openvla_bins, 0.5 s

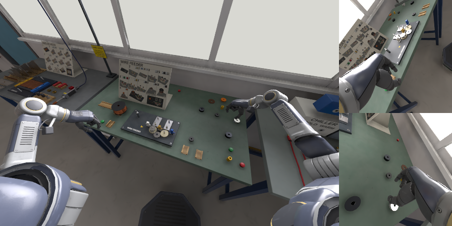R 399 7 721, 0 66 75, -53 -64 56, 32, tips 15 14 124, 15 79 125, 6 44 74, -9 40 66, -22 39 59. L -400 84 600, 0 66 75, -84 41 -35, 11, tips 14 -28 124, 15 -66 125, 6 -43 74, -10 -40 66, -21 -40 59. Base. Head 6 49. Camera 639, 0 -66 -75

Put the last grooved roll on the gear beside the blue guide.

181 139 151 128 141 143 85 128 128 128 128 128 128 128 128 128 128 128 128 128 128 128 128 128 128 128 128 128 31 128 128 128 128 128 128 128 128 128 128 128 128 128 128 128 128 128 128 128 128
